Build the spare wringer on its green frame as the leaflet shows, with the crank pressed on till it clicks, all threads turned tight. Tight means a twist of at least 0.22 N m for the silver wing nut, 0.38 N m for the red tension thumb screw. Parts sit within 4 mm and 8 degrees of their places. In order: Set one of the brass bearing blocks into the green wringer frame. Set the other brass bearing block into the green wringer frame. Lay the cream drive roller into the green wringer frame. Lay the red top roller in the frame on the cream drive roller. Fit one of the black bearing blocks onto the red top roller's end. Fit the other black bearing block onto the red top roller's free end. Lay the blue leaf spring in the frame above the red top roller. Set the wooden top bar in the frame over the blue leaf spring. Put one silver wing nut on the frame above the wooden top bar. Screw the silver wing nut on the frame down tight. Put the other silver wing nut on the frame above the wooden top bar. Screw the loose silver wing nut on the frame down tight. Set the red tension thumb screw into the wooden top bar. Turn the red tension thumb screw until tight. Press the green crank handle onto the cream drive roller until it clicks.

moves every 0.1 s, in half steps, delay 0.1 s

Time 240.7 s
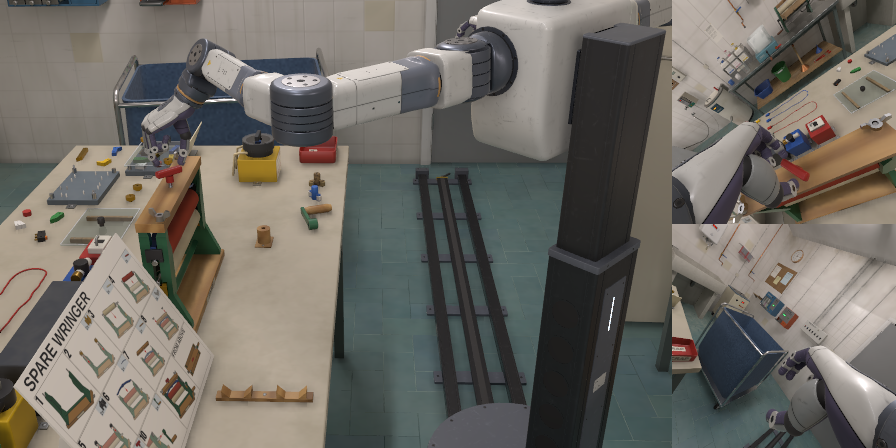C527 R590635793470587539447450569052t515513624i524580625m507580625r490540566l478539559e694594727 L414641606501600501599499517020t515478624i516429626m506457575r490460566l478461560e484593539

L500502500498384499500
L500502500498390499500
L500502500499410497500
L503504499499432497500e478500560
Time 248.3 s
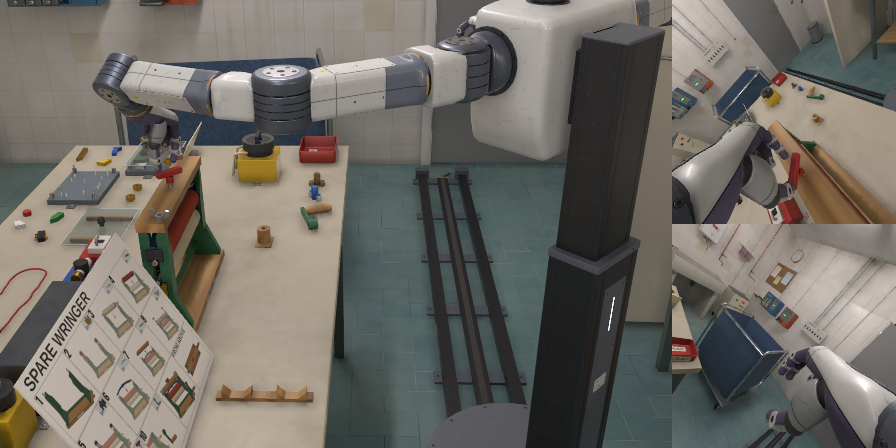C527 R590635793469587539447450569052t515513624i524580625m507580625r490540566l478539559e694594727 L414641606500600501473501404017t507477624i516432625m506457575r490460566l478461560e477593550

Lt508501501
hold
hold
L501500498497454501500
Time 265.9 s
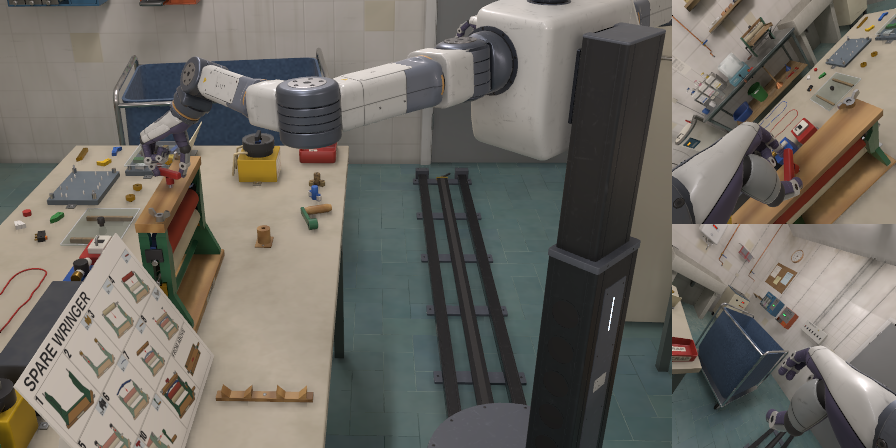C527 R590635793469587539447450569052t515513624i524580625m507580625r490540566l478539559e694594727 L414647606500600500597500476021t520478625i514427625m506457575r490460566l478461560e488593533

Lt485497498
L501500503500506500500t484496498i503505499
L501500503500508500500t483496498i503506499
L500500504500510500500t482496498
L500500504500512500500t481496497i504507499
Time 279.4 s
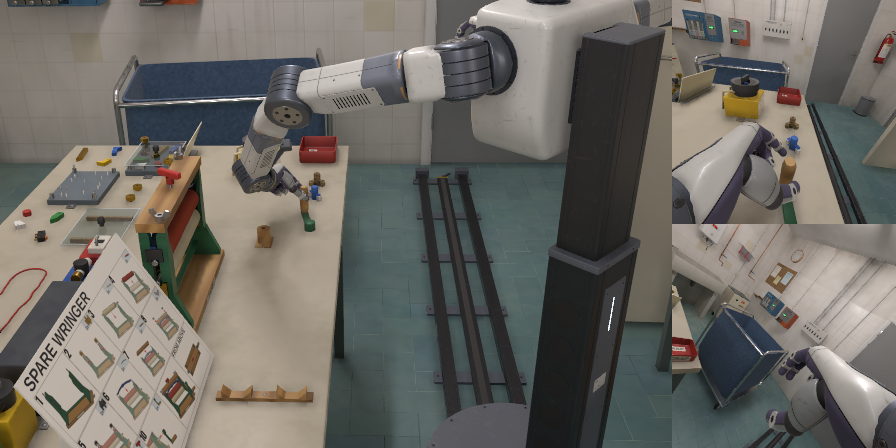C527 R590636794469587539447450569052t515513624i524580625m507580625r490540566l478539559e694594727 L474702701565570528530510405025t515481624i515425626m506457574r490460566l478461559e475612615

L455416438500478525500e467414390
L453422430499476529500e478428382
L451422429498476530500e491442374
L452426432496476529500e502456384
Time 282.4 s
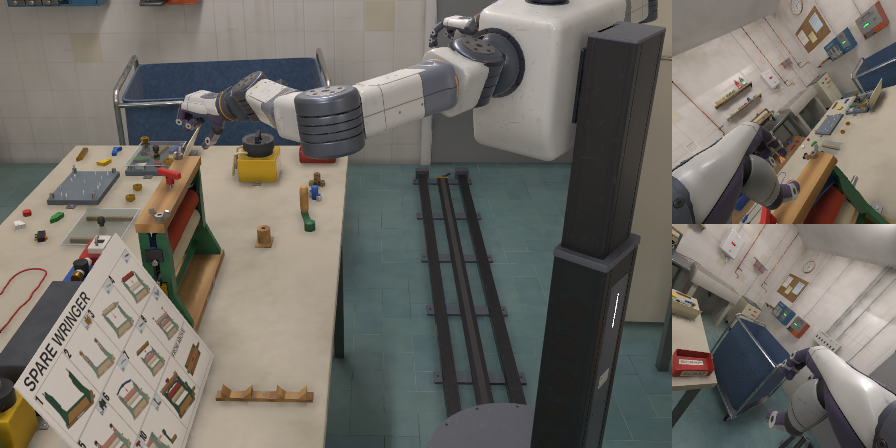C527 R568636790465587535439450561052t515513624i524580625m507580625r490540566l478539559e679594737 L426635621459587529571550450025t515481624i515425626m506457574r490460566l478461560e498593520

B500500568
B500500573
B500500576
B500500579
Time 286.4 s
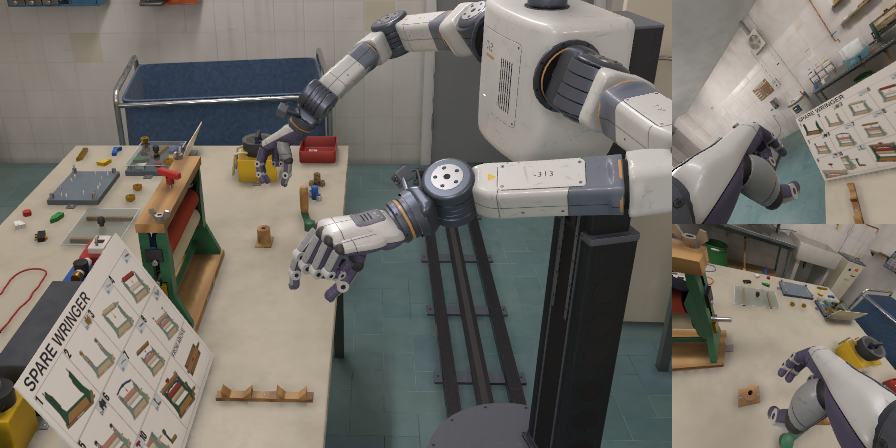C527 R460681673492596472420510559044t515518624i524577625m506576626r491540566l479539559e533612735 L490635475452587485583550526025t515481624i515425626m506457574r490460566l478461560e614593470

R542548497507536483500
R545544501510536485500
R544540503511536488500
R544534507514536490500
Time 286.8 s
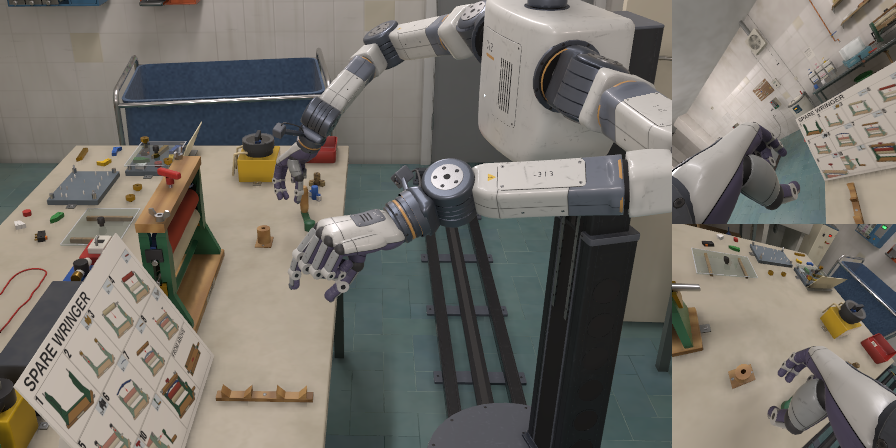C527 R470693672498597477442517579044t515518624i524577625m506576626r491540566l479539559e529617730 L490635475452587485583550526025t515481624i515425626m506457574r490460566l478461560e614593470

R542530511518534491500
R541526517521534495500
R538524518522532496500
R533518515520526497500
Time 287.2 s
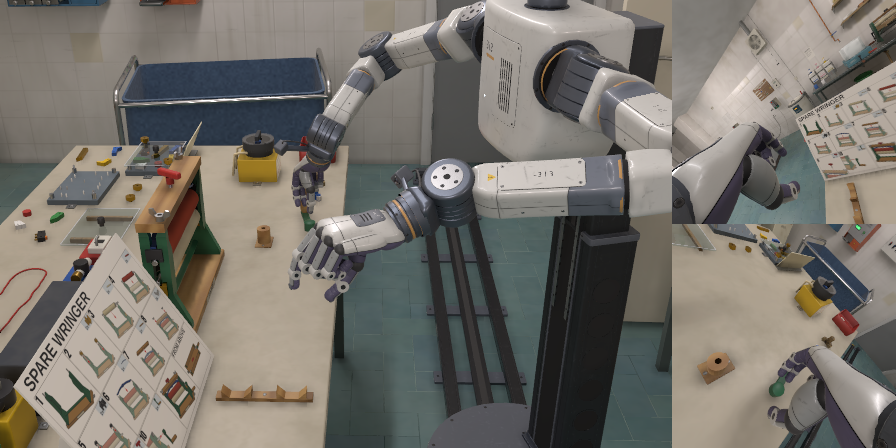C527 R479699675499599489465510593044t515518624i524577625m506576626r491540566l479539559e526623725 L490635475452587485583550526025t515481624i515425626m506457574r490460566l478461560e614593470

R526512511515520497500
R512506506507512499500
R504502502
R500500500
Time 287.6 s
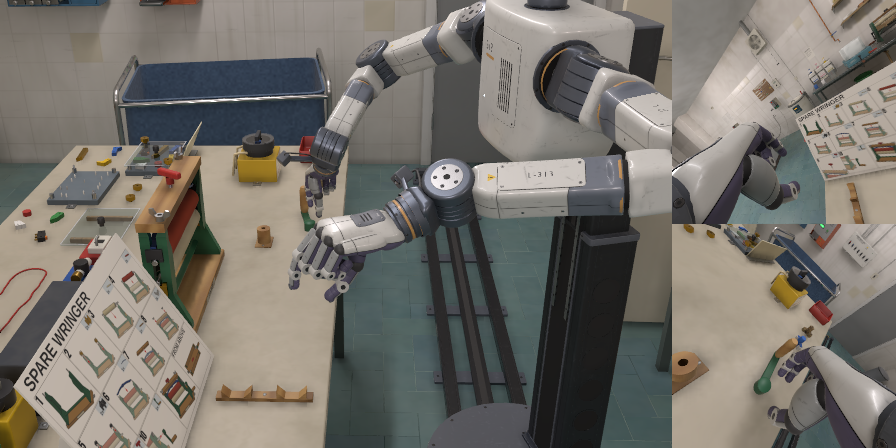C527 R484702678500600500479500598044t515518624i524577625m506576626r491540566l479539559e525627722 L490635475452587485583550526025t515481624i515425626m506457574r490460566l478461560e614593470

hold
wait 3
R488514505502500501500
R478530511502502501500
R477540510502502501500
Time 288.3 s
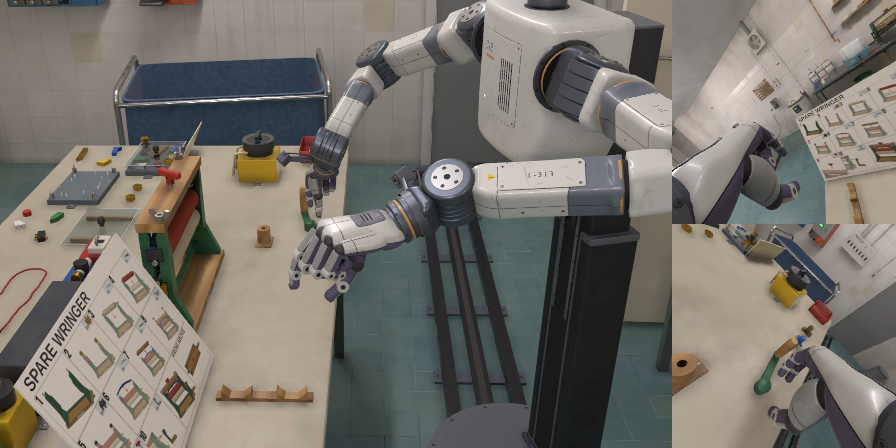C527 R483703678499600500479500598044t515518624i524577625m506576626r491540566l479539559e525627722 L491635475452587485583550526025t515481624i515425626m506457574r490460566l478461560e614593470

R482540509
R490538506
R495532504
R499518502
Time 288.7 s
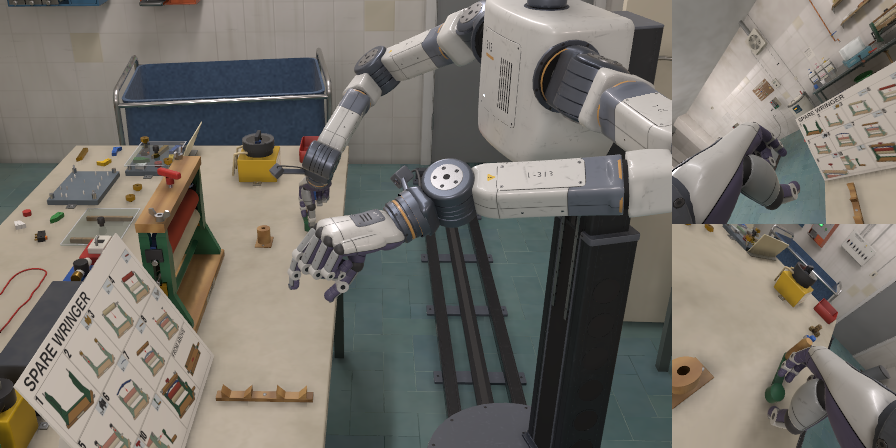C527 R479711680499600501480499598044t515518624i524577625m506576626r491540566l479539559e524630719 L490635475452587485583550526025t515481624i515425626m506457574r490460566l478461560e614593470

hold
R501502498500500500500m500501500
hold
hold
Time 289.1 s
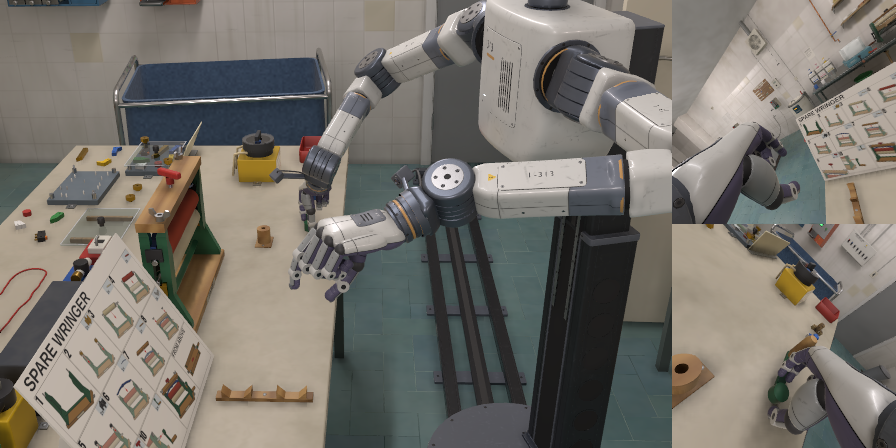C527 R479713680499600501480498598044t515518624i524577625m506576625r491540566l479539559e524631718 L491635475452587485583550526025t515481624i515425626m506457574r490460566l478461560e614593470

Rt500505500i500495500m500495500
hold
Ri500495500
R499502497t500504500i500494500m500495500
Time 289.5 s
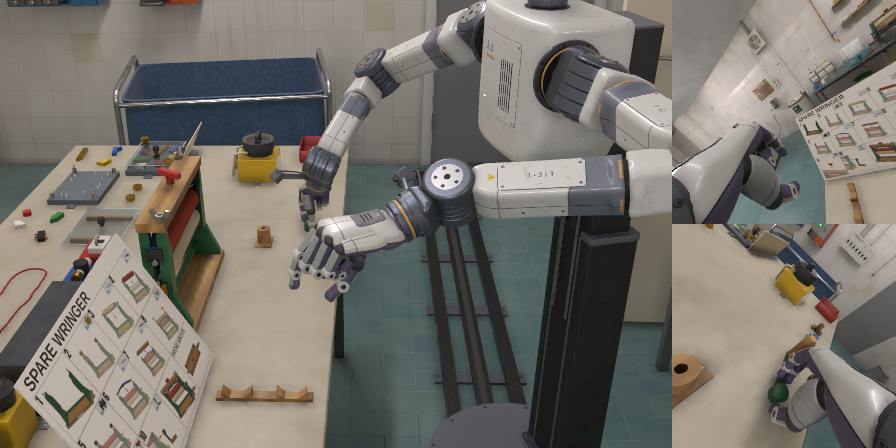C527 R479713681499600502480498598038t515521624i524575626m506573625r491540566l479539559e524631718 L491635475452587485583550526025t515481624i515425626m506457574r490460566l478461560e614593470

Rm500495500
Rt500504500i500493499m500495500
Rt500504500i500493499m500495500
Rt500504500i499493499m500495500
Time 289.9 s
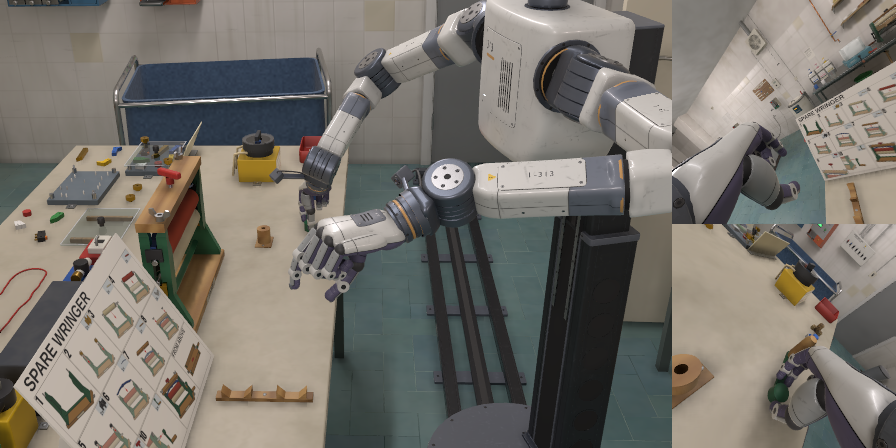C527 R479713681499600502481498598030t515525624i524571626m506567625r491540566l479539559e524631718 L491635475452587485583550526025t515481624i515425626m506457574r490460566l478461560e614593470

Rt500499500m500495500
Ri500496500m500495500
Ri500497501m500499500
Ri500497501m500501500
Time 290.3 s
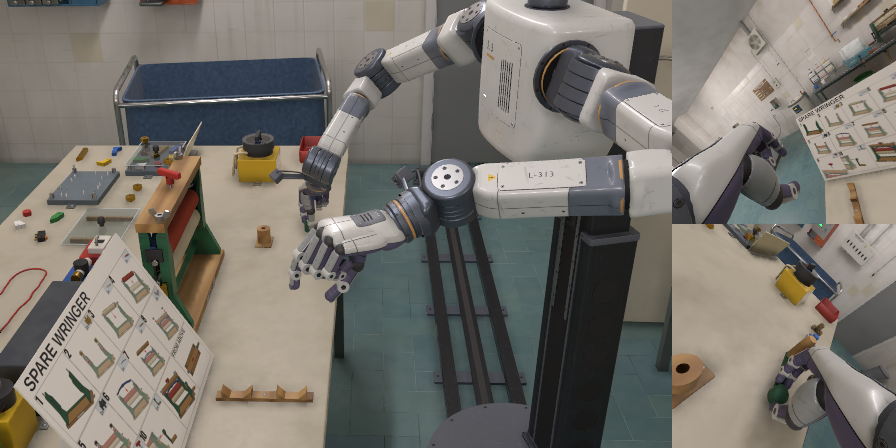C527 R479713680499600502480498598025t515523625i524564625m506563625r491540566l479539559e524631718 L491635475452587485583550526025t515481624i515425626m506457574r490460566l478461560e614593470

Ri500495500
Ri500493500
R500504500t501509499i500496499m500496499
Rt501517496i499494497m500493497r500500497l500500498
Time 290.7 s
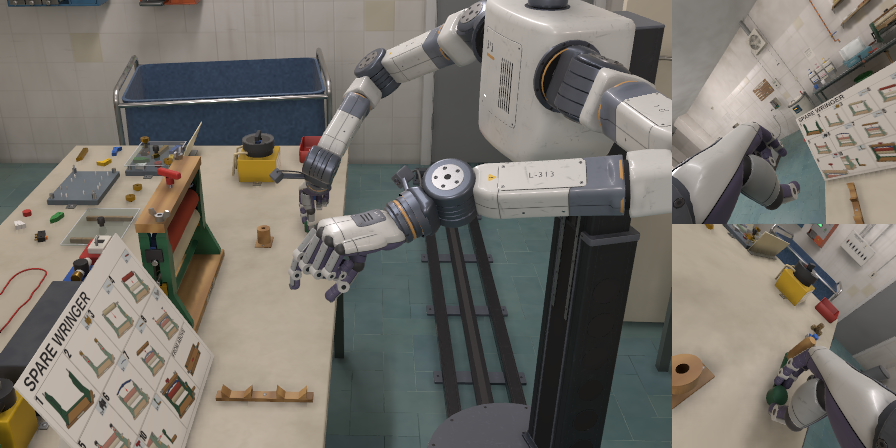C527 R479713680499600502481498598026t515521625i524561627m506564625r491540566l479539559e524631718 L491635475452587485583550526025t515481624i515425626m506457574r490460566l478461560e614593470

Rt502523494i498492496m499491496
Rr500500497l501500497
Ri498491497m499492497r500500497
Rt501520495l501501497
Rr499500497
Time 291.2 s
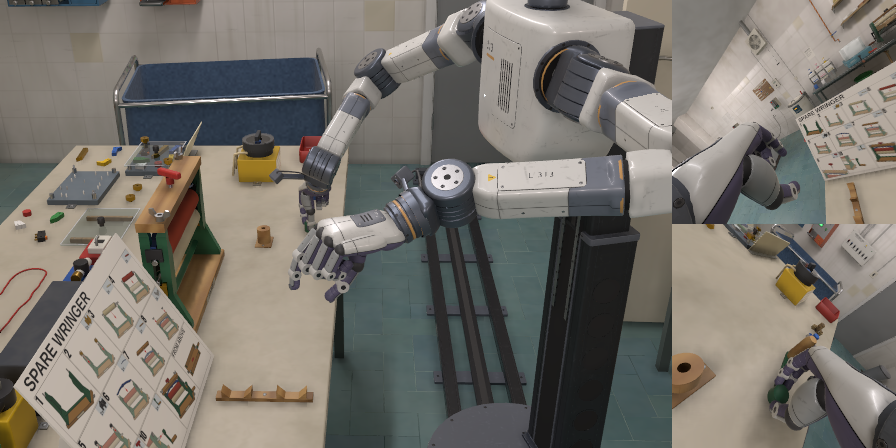C527 R479713680499600501480498598020t515525624i523560625m506561624r491540563l479539557e524631718 L491635475452587485583550526025t515481624i515425626m506457574r490460566l478461560e614593470

hold
Rr500500497l500500498
R501500503
R501484503
R500464500r500501498l500501499
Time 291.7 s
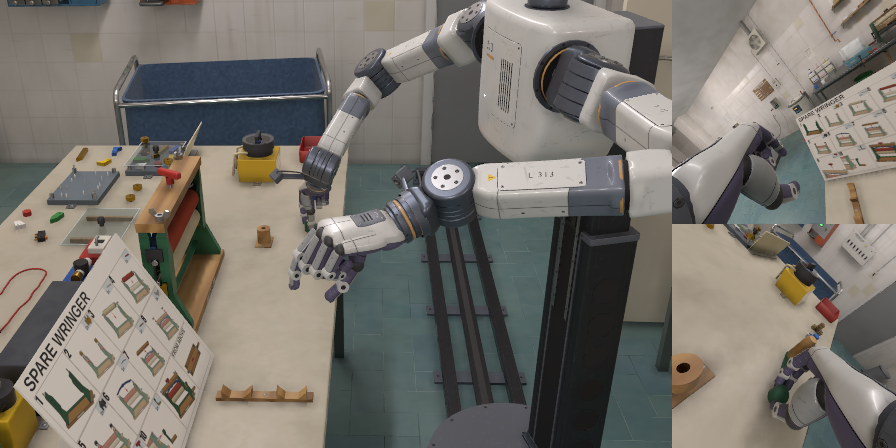C527 R479713680499600501480498598020t515525624i523560625m505561625r491540558l479540553e524631718 L490635475452587485583550526025t515481624i515425626m506457574r490460566l478461560e614593470

R500444500t501513497i499494498m501494498l500501499
R504438502498500499500i499493498
R504444502498498499500t501514497m500492497r499501499l500501499
R502460501t501516496i499492497m499491496
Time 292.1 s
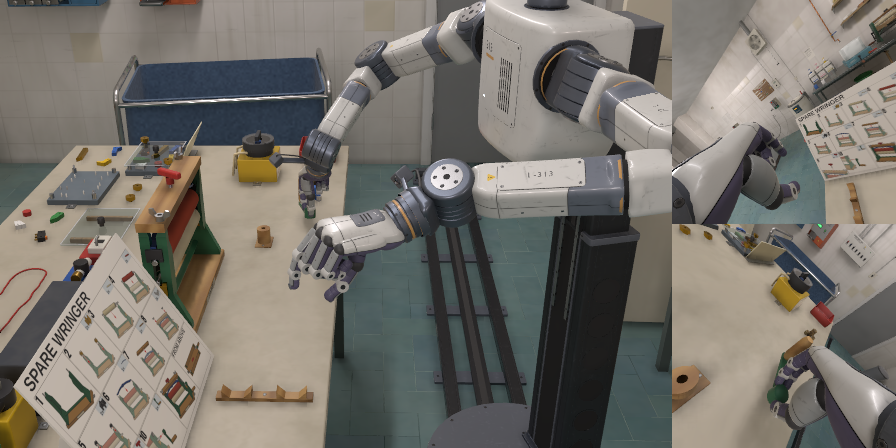C527 R480702680499600500480500598020t514526624i524561625m507562626r491541557l479541552e524627721 L490635475452587485583550526025t515481624i515425626m506457574r490460566l478461560e614593470

R502478501t502517495i499491497m499490495r499502499
Rt502518495i498490497m500489495
hold
hold
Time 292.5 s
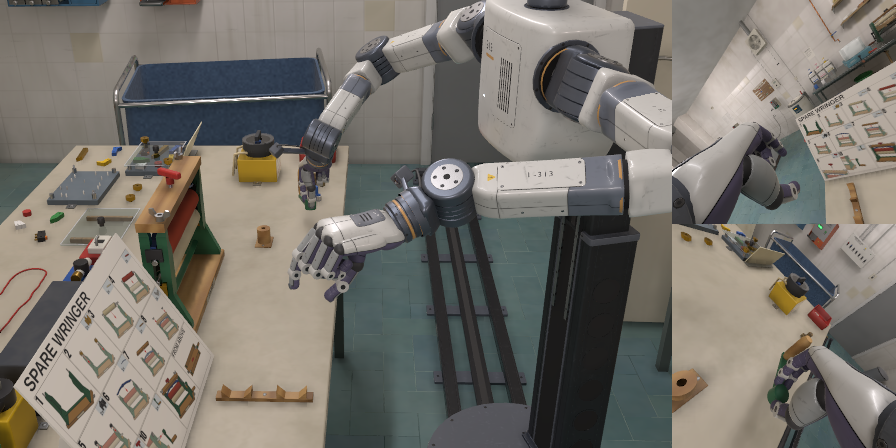C527 R480698681499600500479500598020t514526624i524560626m506562625r490543556l478542551e525624723 L490635475452587485583550526025t515481624i515425626m506457574r490460566l478461560e614593470

B499497503
B497489513
B494477527
B490465541
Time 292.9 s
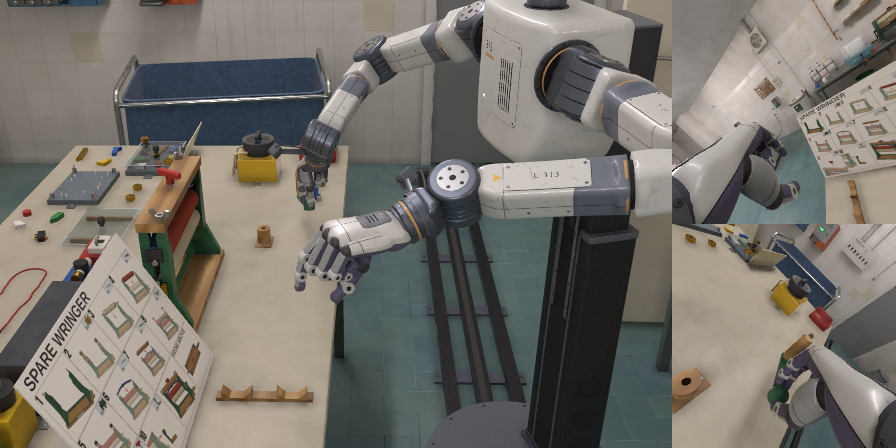C527 R478698680499600500477499597020t514526624i523560626m507562625r490543556l478542551e523624724 L494635474453587485582550528025t515481624i515425626m506457574r490460566l478461560e616593472

B486455552
B482448561
B478444567
B474442571
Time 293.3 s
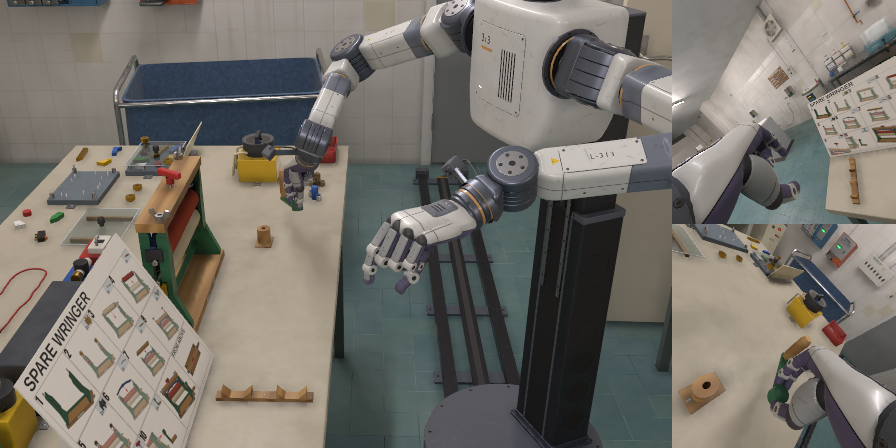C527 R472698680499600500464500593020t514526624i523560626m507562625r490543556l478542551e509624729 L515635478455587478578550539025t515481624i515425626m506457574r490460566l478461560e638593494

B471443571
B469447568
B469453562
B472462553
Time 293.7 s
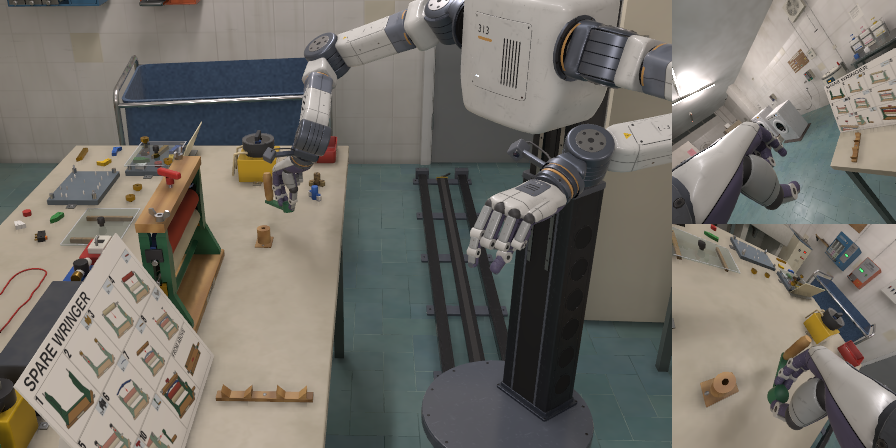C527 R466698678499600500443500582020t514526624i523560626m507562625r490543556l478542551e492624733 L555634492461587468566550556025t515481624i515425626m506457574r490460566l478461560e668593531

B477471542
Rt503518495m499489494 B484481529
B491491516
hold
